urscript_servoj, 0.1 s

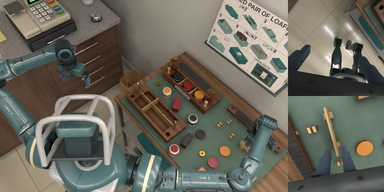R joints 105 81 -109 65 -86 88 -71, 401 -632 106, 0 1 -100, -82 57 0, 23. L joints 149 48 -117 109 131 -98 54, 356 216 344, 0 0 -100, 0 -100 0, 110. Torso joints 388. Base. Camera -206 -276 1254, 53 16 -83, 28 -96 0
servoj([1.8398, 1.4103, -1.9006, 1.1389, -1.4969, 1.5277, -1.2387]) # right
rq_move(202) # right
servoj([2.6029, 0.8368, -2.0377, 1.8946, 2.2902, -1.7082, 0.9471]) # left
rq_move(0) # left
set_torso([0.388])
set_base([0.000, 0.000, 0.0000])

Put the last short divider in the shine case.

servoj([1.8294, 1.4078, -1.9038, 1.1254, -1.4945, 1.5194, -1.2507]) # right
set_base([0.000, 0.000, -0.0002])
